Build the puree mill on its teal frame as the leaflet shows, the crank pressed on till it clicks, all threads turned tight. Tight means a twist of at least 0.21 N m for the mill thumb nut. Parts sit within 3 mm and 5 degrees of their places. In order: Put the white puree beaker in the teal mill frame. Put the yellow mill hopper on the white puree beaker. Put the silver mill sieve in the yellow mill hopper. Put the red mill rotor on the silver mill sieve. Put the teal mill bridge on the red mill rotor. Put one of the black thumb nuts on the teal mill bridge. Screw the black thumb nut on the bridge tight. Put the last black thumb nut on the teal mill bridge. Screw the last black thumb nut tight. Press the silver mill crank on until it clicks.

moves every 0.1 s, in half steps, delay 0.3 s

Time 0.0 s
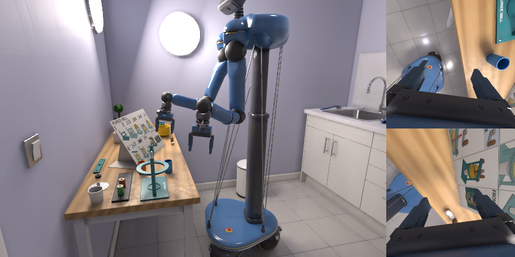C515 R445601612488599490403491521094e519559659 L503602519491599494403492521094e559568579

hold
R496488507499500504500 L493492504499492502500
R490470518498500508492 L481482509500480506500
R480460540497500518500 L463478518502464515500
R469458562494502527484 L444484527504444522495
R464460579493502531500 L434492533505434525500
R463458589495502532500 L430496533509432528495
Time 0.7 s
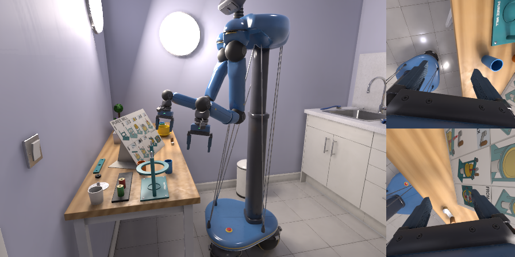C515 R442595618478597488404481521080e521560662 L497598521484598492401484500089e560568579

R471456591498502527500 L433498535512430529500
R481454592504504516500 L439498538516430530496
R499454594508504509500 L445500544521432529500
R521456592511504505500 L456500552525434528500
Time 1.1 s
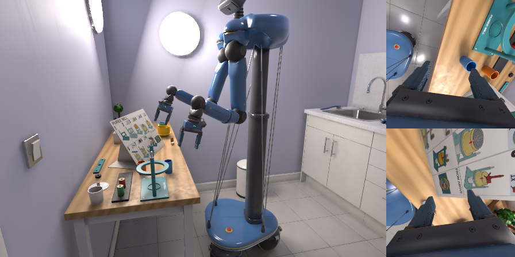C515 R435585638458590486411462524070e528564671 L482597529470595487420468449080e562568579

R543458586512504503500 L469500562531436528500
R557460582510502503500 L481498572536436525500
R567464576507502504500 L495498582540438520500
R573466572507502504500 L509500590543440517500
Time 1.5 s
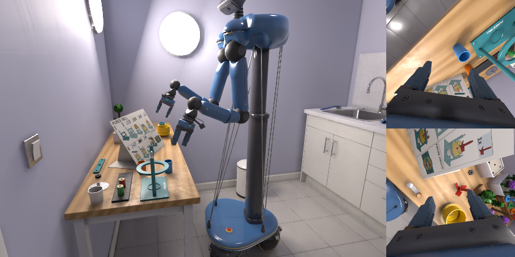C515 R440575658454589493413457523070e532566676 L473598542458590487463470412080e568567579

R573472570508500502500 L518500595546440514500
R569478564508500502500 L527498593549442510500
R554492549 L536498590552444507500
R535508531504500501500 L542500585551444503500
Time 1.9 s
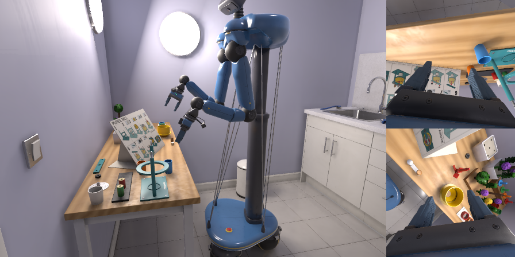C515 R456568674451587498415452521070e544568680 L475597562451587495510500401080e579565578

R516512515 L546500578551442496500
R505506506 L547500572552442493500
L551502567551444488500
L553500561550444486500
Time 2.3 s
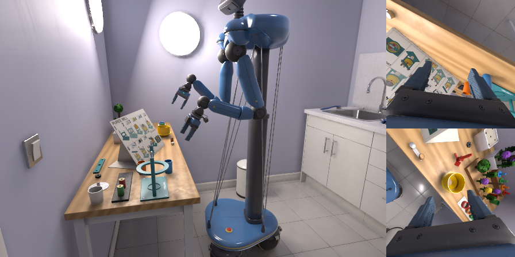C515 R462569680450586500415451520070e554569681 L483597578450586505546532417080e591561571

L556500558549444483500
L560500557547444481500
L561502554547442476500
L559502553545442474500
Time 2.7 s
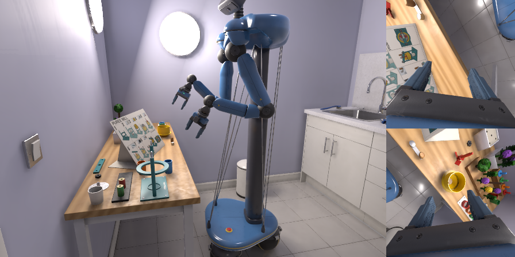C515 R462569681450587500415451520070e554569681 L495597592454587517578549460080e598556561

L559504553543444473500
L558508551541446473500
L546514541535454475500
L533520529524468482500
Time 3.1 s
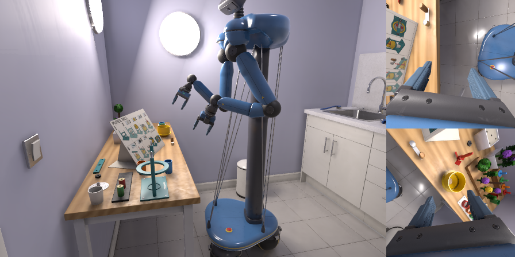C515 R462569681450587500415451520070e554569681 L510598606461587529592534520080e599552545

L520516516514482489500
L508508507
hold
hold
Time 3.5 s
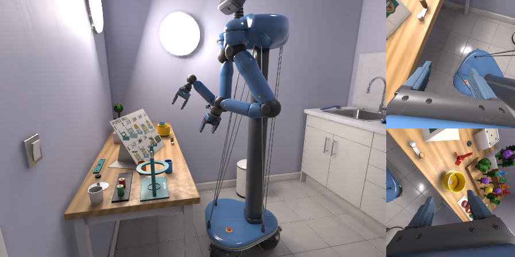C515 R462569680450587500415451520070e554569681 L516601611464587535588519543080e594550534

hold
B502501500
B507503500
B513506500
B520510500
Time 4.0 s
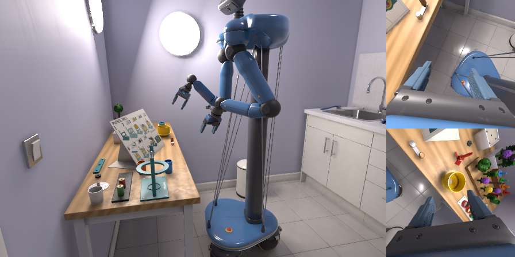C515 R462569680450587500415451520070e553569681 L516602611464587535588519543080e593550534

B526513501
B532515501
B535517501
B538518501
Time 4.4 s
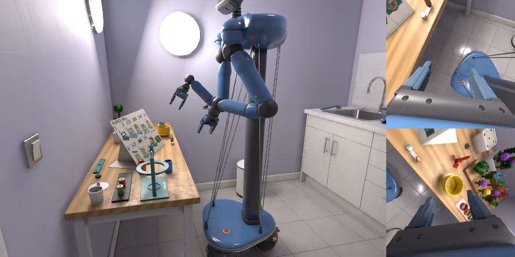C515 R455569677450586500415451520070e545569677 L508601607464587535588519543080e585550530

B539519501
B540519500
B539519500
B538518501
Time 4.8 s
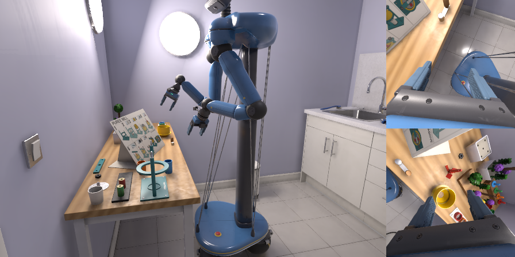C515 R435569667450587500415451520070e528569669 L489602597464587535588519543080e569550522

B536517501
B532515501
B527513500
B521511500
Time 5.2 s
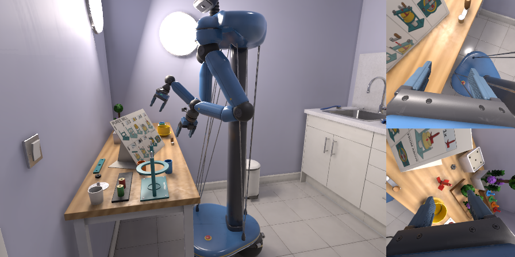C515 R420569659450587500415451520070e511569660 L474602590464587535588519544080e552550513

B515508500
B509504501
hold
hold
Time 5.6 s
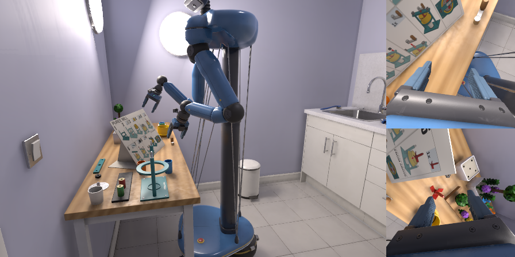C515 R409569654450587500415451520070e501569655 L464602585464587535588519544080e542550508

L492490491498496499500
L478482475498488499500
L458486452497480497500
L441494432495472496500
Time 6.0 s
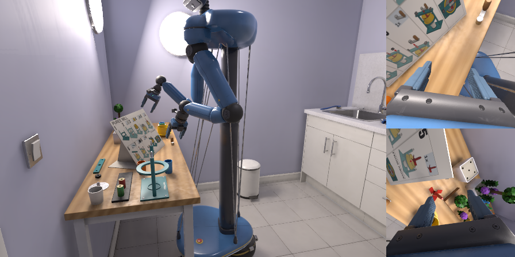C515 R409569654450587499415451520070e501569655 L463601584464587534587519545080e543550510

L429500418492464498500
L423506410492460500500
L420510407494460500500
L420512405493460502500
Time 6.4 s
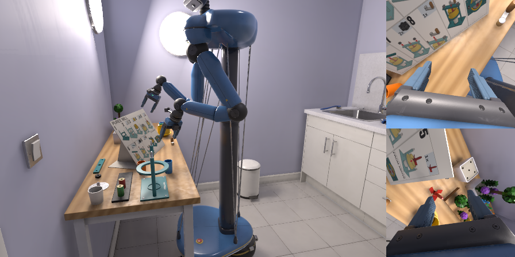C515 R409569654450587499415451520070e501569655 L449599567459589521574519564080e550553531

L421512401495458503500
L426510400497458503500
L431510397497458503500
L435510392499458502500
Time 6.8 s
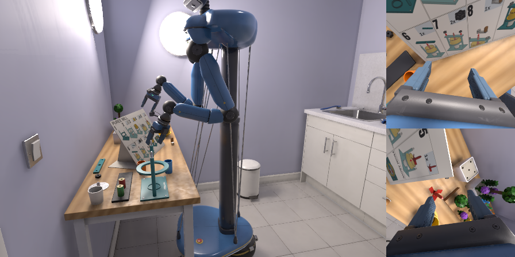C515 R409569654450587499415451520070e501569655 L431602546454589505551522583080e539561549

L441510390502458501500
L450510389504458499500
L462510386507458496500
L471510382509460492500
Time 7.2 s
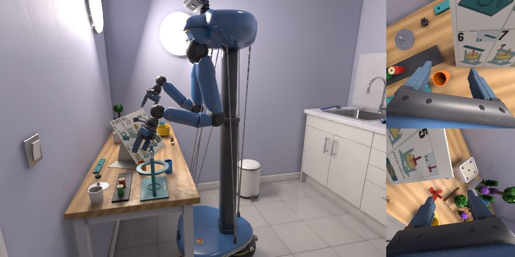C515 R409569654450587499415451520070e501569655 L418604522454588491523521595080e522566553

L473508383510462488500
L470506384513464485500
L467504388513466483500
L462502392515468479500
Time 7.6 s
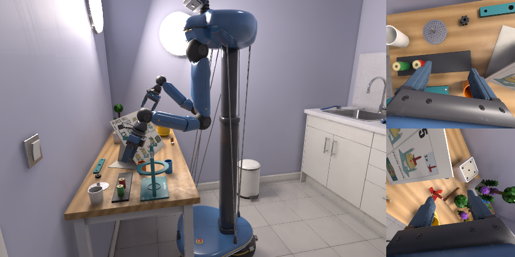C515 R409569654450587499415451520070e501569655 L412606500462592486498514599080e502569547

L456500397516470476500
L455498401516472474500
L458500412514476475500
L463504424511480478500
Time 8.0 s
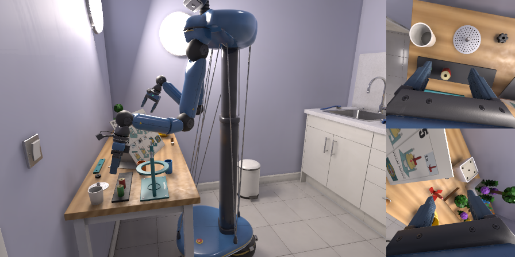C515 R409569654450587499415451520070e501569655 L404607475480598491475504597080e478564529

L473512444507486483500
L483518466505490489500
L493518483
L497508495501498498500
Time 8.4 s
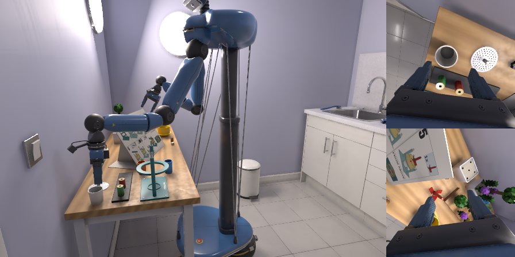C515 R409569654450587499415451520070e501569655 L396608458498600499461500592080e459549511

hold
hold
L499502502499502502497
L499516504
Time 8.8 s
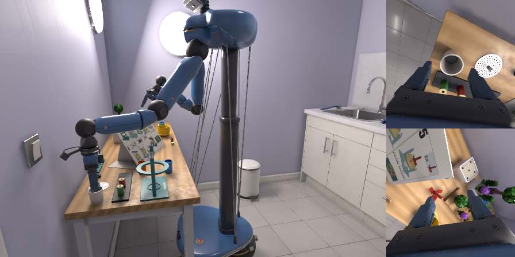C515 R409569654450587499415451520070e501569655 L395610456500600500458500591080e455545507

L499530504
L499538504498500499500
L499540502498500499495
L500534500
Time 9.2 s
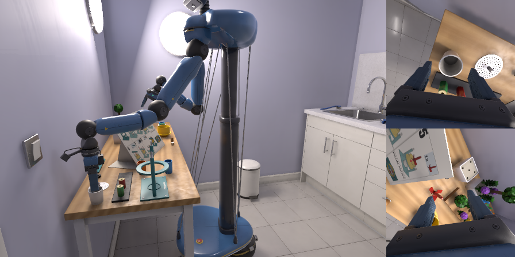C515 R409569654450587499415451520070e501569655 L395615456500600500459500591077e455545508

L500522500
L500510500
hold
L502500501
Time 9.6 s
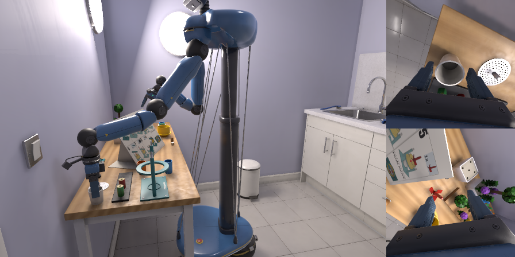C515 R409569654450587499415451520070e501569655 L395621457500600499459501591072e454544507

L502500501500500500479
hold
hold
hold
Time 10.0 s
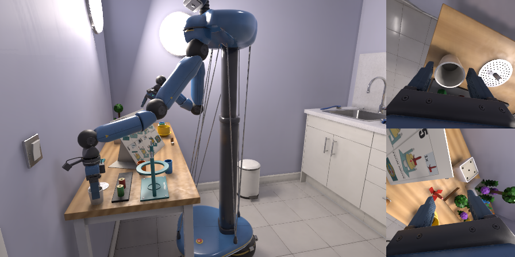C515 R409569654450587499415451520070e501569655 L395622457500600499459501591072e454544507

hold
hold
hold
hold
